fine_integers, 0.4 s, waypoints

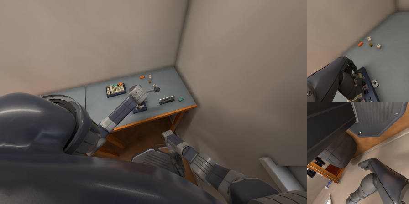R 108 -149 656, -73 -62 27, -19 -19 -96, 96, tips 15 -12 123, 21 106 124, 4 106 125, -13 107 122, -28 104 102. L 447 248 837, 5 4 -100, -79 -61 -6, 6, tips 18 -30 107, 19 -59 108, 7 -44 66, -10 -42 59, -21 -41 54. Base. Camera 97 23 1438, 49 18 -86, 34 -94 0
10806,-14920,65604,-6811,-14320,19049,9600,1496,-1204,12306,2111,10565,12424,396,10633,12532,-1254,10669,12163,-2815,10436,10223,44699,24828,83707,-27686,13655,-447,568,1817,-3040,10720,1859,-5851,10845,665,-4365,6614,-968,-4183,5865,-2132,-4093,5369,0,0,0

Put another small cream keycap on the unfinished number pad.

10775,-14882,65620,-6814,-14311,19051,9600,1492,-1200,12307,2113,10562,12425,393,10631,12533,-1256,10666,12164,-2816,10434,10224,44598,24799,83476,-27913,13174,-421,164,1786,-3193,10583,1933,-5378,10612,663,-4366,6605,-987,-4112,5894,-2092,-4093,5376,-7,6,2
